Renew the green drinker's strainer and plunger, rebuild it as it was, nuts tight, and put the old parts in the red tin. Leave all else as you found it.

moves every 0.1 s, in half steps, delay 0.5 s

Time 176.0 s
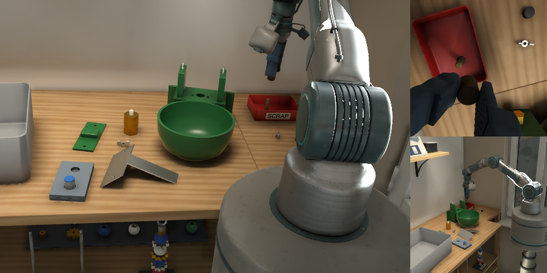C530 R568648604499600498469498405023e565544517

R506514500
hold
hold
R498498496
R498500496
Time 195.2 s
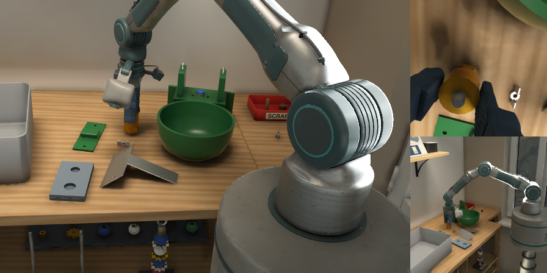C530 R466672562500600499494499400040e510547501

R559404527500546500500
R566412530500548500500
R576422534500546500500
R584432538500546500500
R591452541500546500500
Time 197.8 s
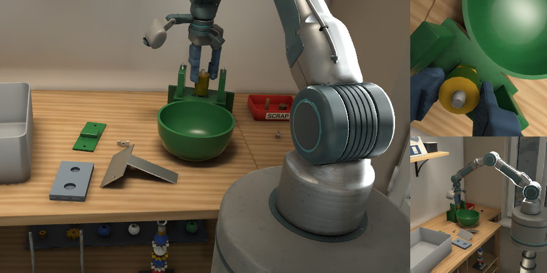C530 R510647583500600500410500457040e536534506

hold
hold
R504496495
R500486494
R498468493
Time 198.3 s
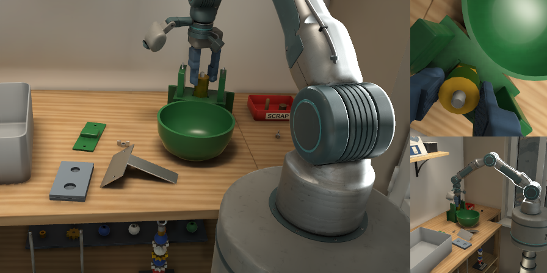C530 R509649584500600500410500457040e536534506

R500440494
R504418495
R524410494499504502500
R549416492499506502500
R579446491497510503500
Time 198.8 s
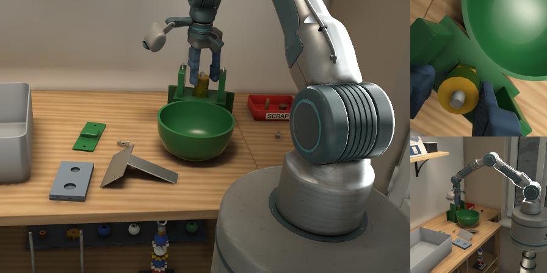C530 R509648583500600500410500457050e536534506

R597480488499512504479
R604510486499516504500
R601524487497518503500
R598536487497518503500
R597542485499518504500
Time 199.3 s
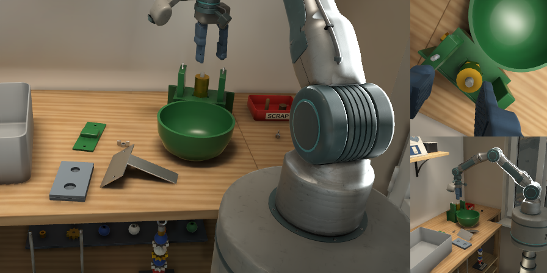C530 R514629582499600500409499459050e540524500

R597546485499520504500
R595548487499520504500
R591554489500520506500
R589556489500520506500
R585560486499518504500
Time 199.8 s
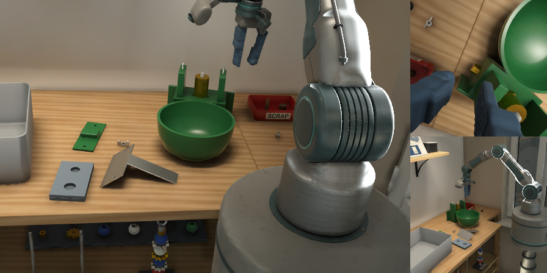C530 R540632579495600498404495473029e554520499

R583564487500516503500
R576570489500516503500
R567576492500514503500
R552582492502510501500
R535580493502506501500
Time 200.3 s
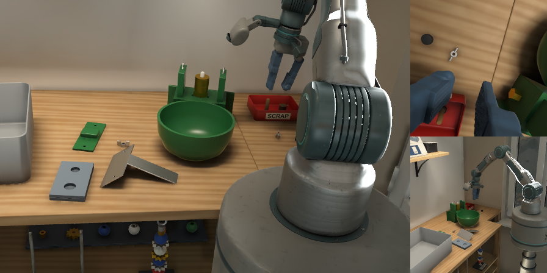C530 R565646577489599499401489492029e568523503

R518560494
R504538498501502498500
R497516497
R497504497
hold
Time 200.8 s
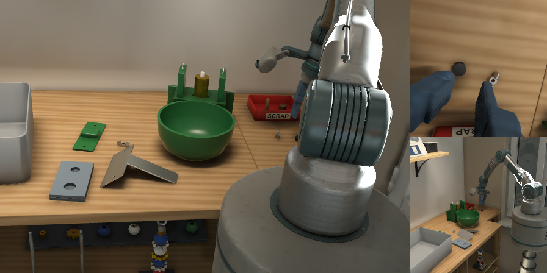C530 R584667575485599500401485505029e581535509

hold
hold
hold
R496496499
hold
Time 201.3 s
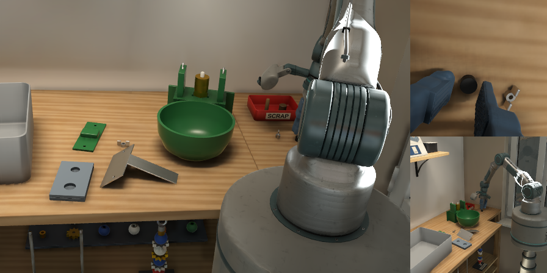C530 R586677574485599501401485506029e583541513

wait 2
R498510499
R497524497
R497528497
R498524499
R501514498
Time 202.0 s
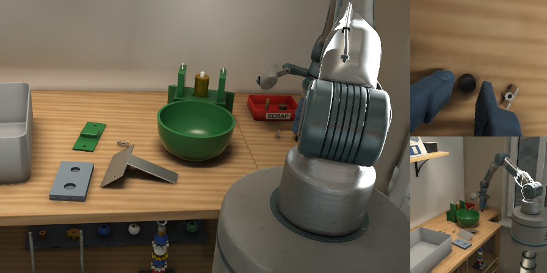C530 R586677574485599501401485506029e582541513

R501506498
hold
R500498497
R500498497500500500485
hold
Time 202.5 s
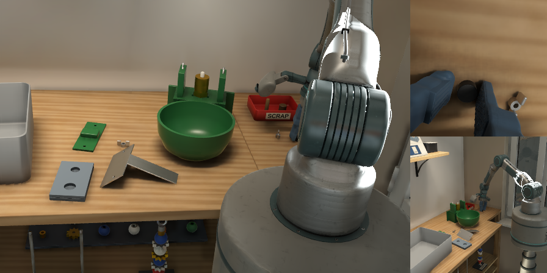C530 R586683574485599501401485506029e583545515

hold
hold
hold
hold
R496484499500500500490
R490468499
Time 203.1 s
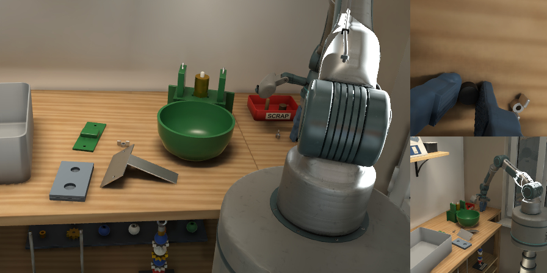C530 R586684574485599501401485506021e583546515

R472446502
R455428506
R438420508
R430420508
R426422510
R424424511
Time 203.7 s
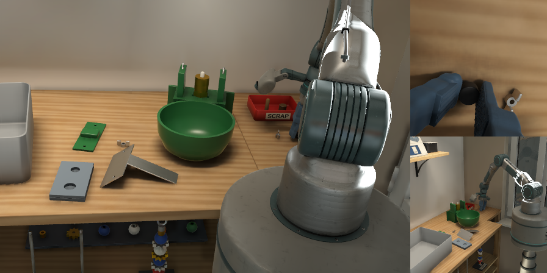C530 R584679574485599501401485506020e582543514

R424426511
R424426511
R423426510
R421428509
R420430510500498503500
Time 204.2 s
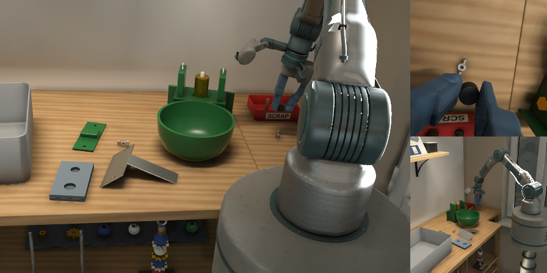C530 R567659577486599501401486507020e571531508

R417432511
R413438512
R410448513
R406466511
R406490511
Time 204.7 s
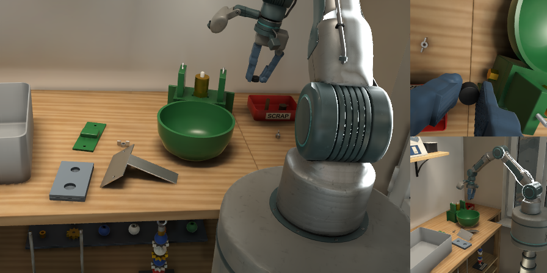C530 R548641580486599501401486507020e560523502

R423528510
R447556507
R475554502
R493536496
R501514496
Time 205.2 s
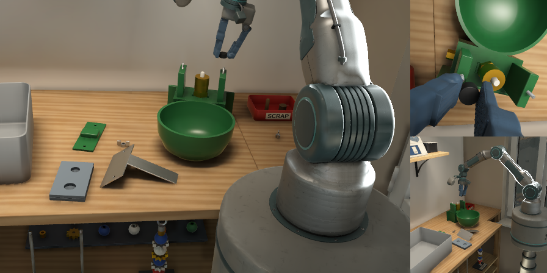C530 R521627584485599501401485506020e549521499

hold
R501498498
hold
hold
hold
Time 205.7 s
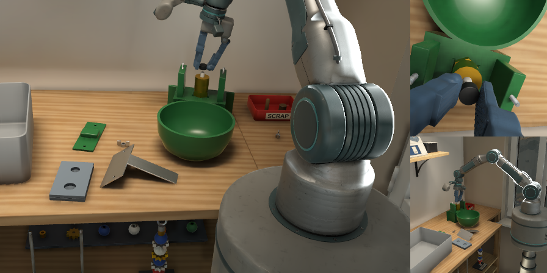C530 R511638586485599501401485506020e542529504

R504496495
hold
hold
hold
R503506497
R503514497
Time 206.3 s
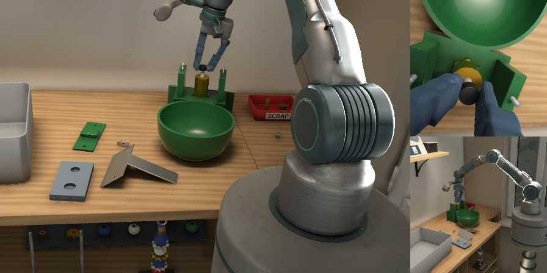C530 R511639586485599501401485506020e542529505

R503518497
R503516497
R503508497
hold
hold
R501500496500500500510
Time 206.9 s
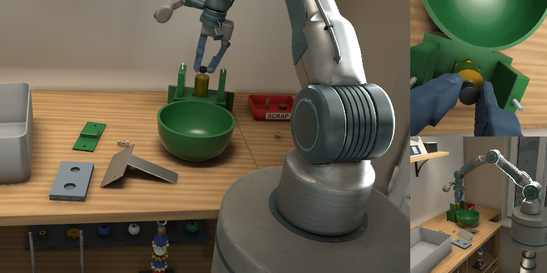C530 R511640586485599501401485506020e542530505

R501500496500500500509
hold
hold
R501496498500500497500
R500490497499500492500
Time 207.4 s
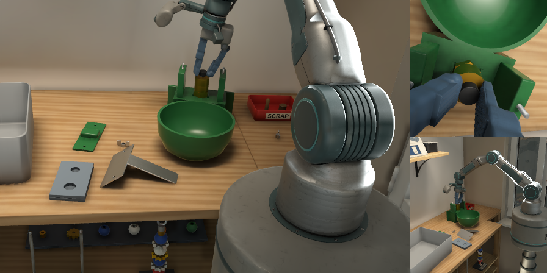C530 R511643586485599501401485506020e542531506

R498482496500500484500
R500476497500500482500
R504472498499500483485
R520480496499500489500
R531490495
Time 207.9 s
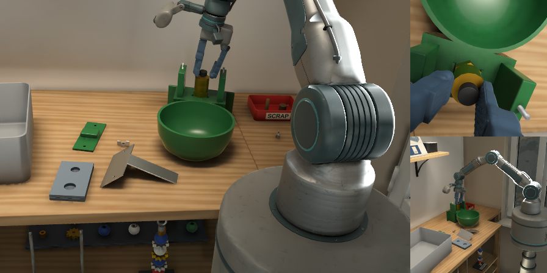C530 R511643586486599501401486506030e542531506

R530500496
R518504497
R507508498
R503510497
hold
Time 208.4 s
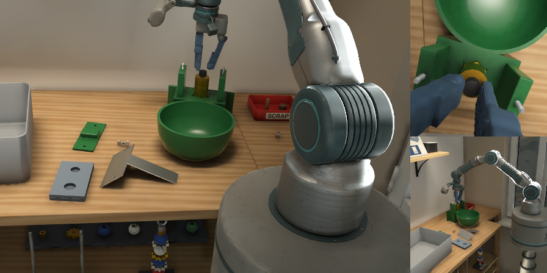C530 R513638585500600500400500506014e538530504

R501504496
hold
hold
hold
R501510496
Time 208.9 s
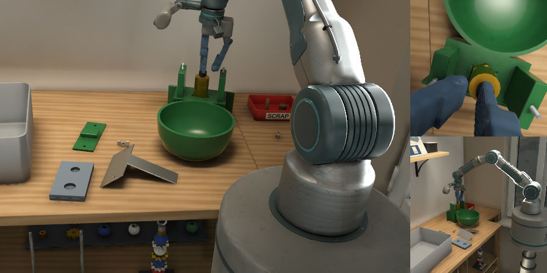C530 R516640585500600500400500506015e540530505

R501516496
R500520494
R500526494
hold
hold
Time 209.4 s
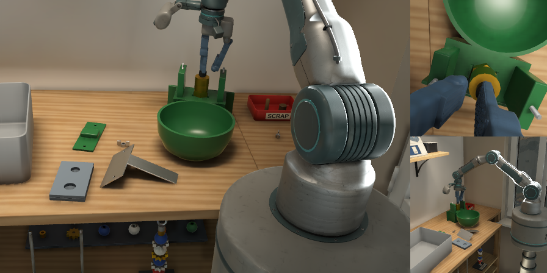C530 R516640586500600500400500506015e540530505

hold
R500532494
R500538494
R499544492
R498550493
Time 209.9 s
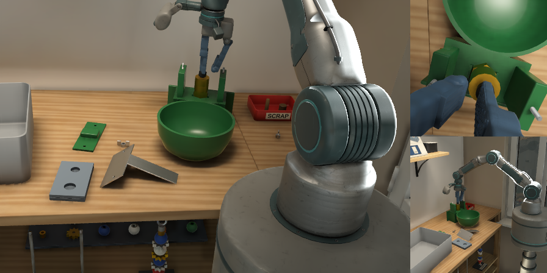C530 R516640585499600501400499506015e540531505

R498552493
R498550493
R500538494
R500526494
R501514496
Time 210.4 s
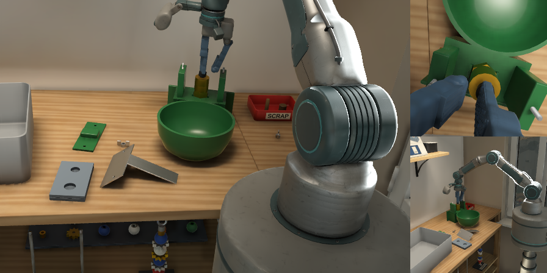C530 R516640586499600502400499506015e540531505

R501504496
R502502494
hold
hold
hold
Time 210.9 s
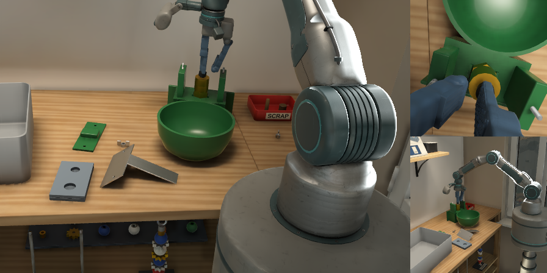C530 R516640586499600501400499506015e540531505

R501498496
R501490496
R500478494
R496468486500498500500
R478472458498494499500
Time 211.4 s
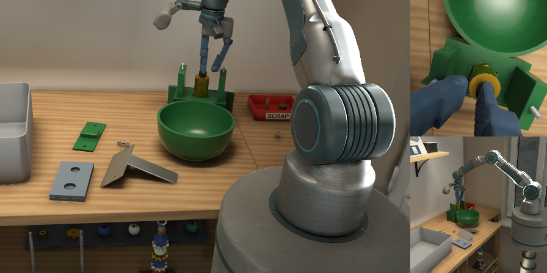C530 R516640586500600500400500506015e540531505

R461484429497486500500
R449500409494470500500
R447516402490456499540
R447526402487446497540
R449528403485438495540
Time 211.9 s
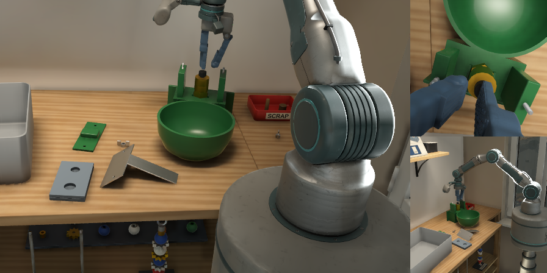C530 R515636584500600500400500505015e540528503

R449528403485434495534
R451530403485432493500
R451532403487430491500
R452534406488430490500
R453538407489432488500
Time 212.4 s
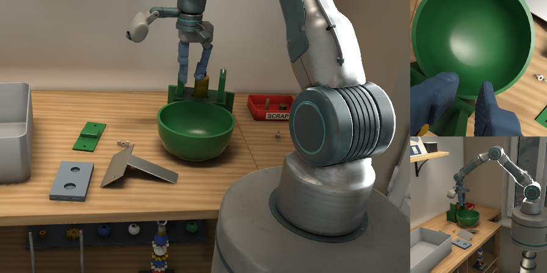C530 R502638562502600494403501474024e533521494

R456540407492436488500
R457544408495440488500
R461548414496446489500
R470558421497460492500
R479562432498474496500
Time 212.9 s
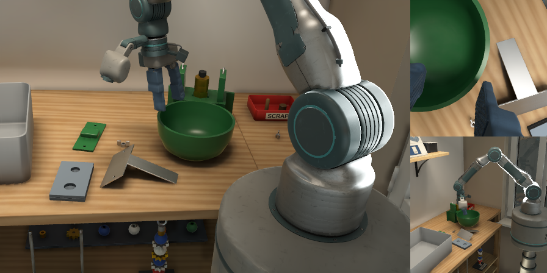C530 R487648534519597488445500417058e519521487

R492552457498486499500
R503536479
R505518491
hold
hold
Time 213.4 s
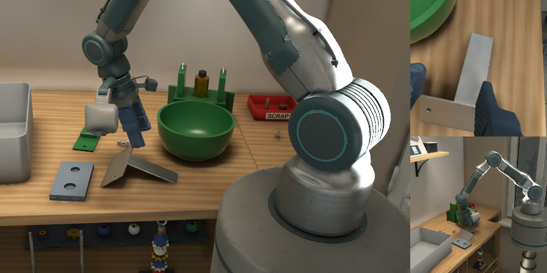C530 R477661513533594496488500401058e502527477

hold
R504508498
R508518499
R516532500
R519540503
R516536503
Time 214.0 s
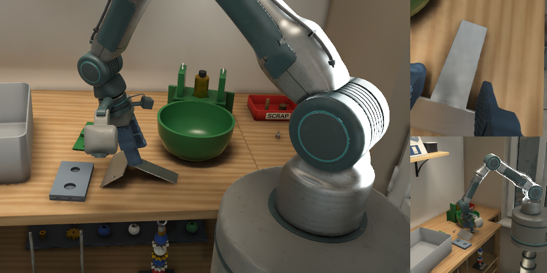C530 R476670507534594498494500400058e497531476

R513524503
R506510502
R504502501
hold
R501498498500500500476
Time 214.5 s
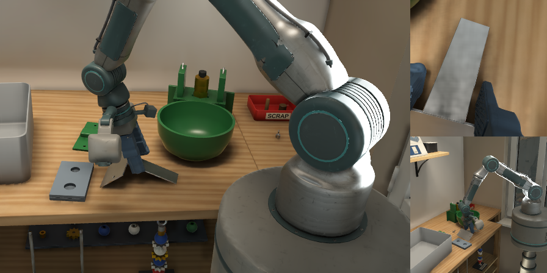C530 R479677508533594497494499400058e496535479

hold
hold
hold
hold
hold
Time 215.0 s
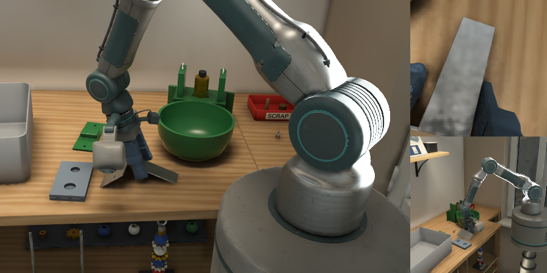C530 R480680509533594497494499400058e496537480

R497482497
R490462499502502501500
R484432507502512504500
R481408516502522510500
R487396531504538517500
R495396546506552521500
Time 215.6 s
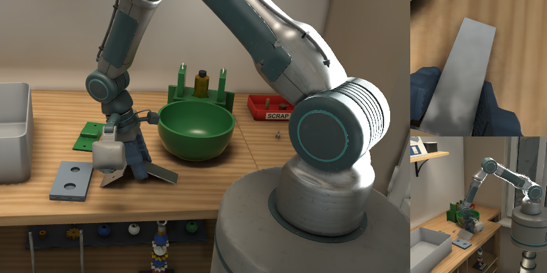C530 R480681509534594497494499400043e495538481

R509406563509560523500
R523420575513564525500
R536436584518568526500
R547448590522570524500
R556460595526572519500
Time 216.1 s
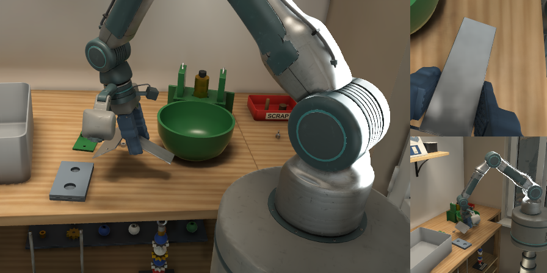C530 R476662513526596494477501403043e504526477

R559468598528570513500
R563476599528566511500
R563478599528562508500
R566484598526556504500
R563490596524548500500
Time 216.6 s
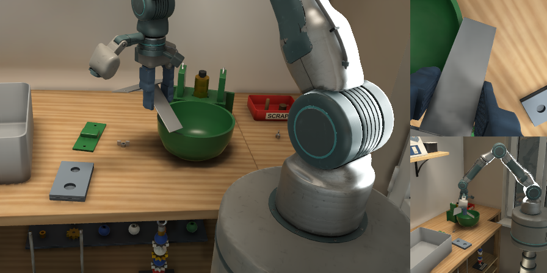C530 R481644531502600497429500429043e524513479

R553510585517530499500
R541528569510512498500
R521538539504502498500
R507534511
R501518496
